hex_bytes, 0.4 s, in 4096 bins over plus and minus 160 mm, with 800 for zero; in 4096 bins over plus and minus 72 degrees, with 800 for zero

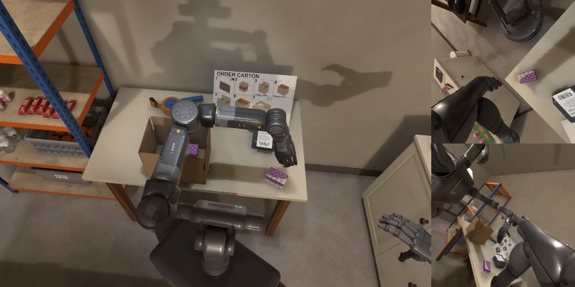R 519 876 250, -57 71 42, -57 -71 42, 96, tips 15 -36 106, 21 130 107, 4 131 108, -12 131 105, -30 124 85. L 280 944 639, 45 69 58, -4 -63 78, 96, tips 15 16 121, 21 -109 122, 4 -110 123, -12 -111 120, -28 -108 99. Base. Camera 2047, 0 82 57, 100 0 0

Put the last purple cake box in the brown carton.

801805801800800800000800800800800800800800800800800800800800800800901597AC58969E3508000800800800800800800800800800800800800800800800800800800
